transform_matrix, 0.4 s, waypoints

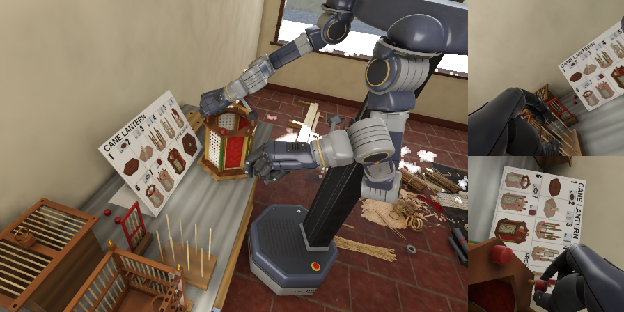R 533 -33 247, 23 -62 -75, 88 45 -11, 6, tips 16 31 125, 16 61 126, 6 44 67, -10 41 60, -21 41 54. L 401 369 336, 37 -8 -93, -91 19 -38, 30, tips 15 -24 125, 24 -69 125, 7 -69 125, -10 -40 66, -21 -39 60. Base. Camera 519 767 735, -10 -75 -65, -99 5 9
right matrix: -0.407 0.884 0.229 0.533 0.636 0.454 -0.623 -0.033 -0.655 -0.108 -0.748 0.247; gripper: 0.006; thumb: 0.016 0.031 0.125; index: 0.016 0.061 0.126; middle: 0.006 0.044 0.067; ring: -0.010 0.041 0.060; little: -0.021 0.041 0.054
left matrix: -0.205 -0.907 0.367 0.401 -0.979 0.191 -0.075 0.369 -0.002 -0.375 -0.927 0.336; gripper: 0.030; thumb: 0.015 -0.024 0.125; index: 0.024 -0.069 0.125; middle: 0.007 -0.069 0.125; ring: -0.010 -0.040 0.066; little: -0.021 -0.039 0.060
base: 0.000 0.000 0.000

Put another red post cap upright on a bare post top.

right matrix: -0.407 0.884 0.229 0.533 0.636 0.454 -0.623 -0.033 -0.655 -0.108 -0.748 0.234; gripper: 0.000; thumb: 0.016 0.036 0.123; index: 0.016 0.056 0.125; middle: 0.006 0.044 0.068
left matrix: -0.205 -0.907 0.367 0.401 -0.979 0.191 -0.074 0.370 -0.003 -0.375 -0.927 0.336; thumb: 0.015 -0.024 0.124; index: 0.024 -0.070 0.125; ring: -0.010 -0.040 0.065
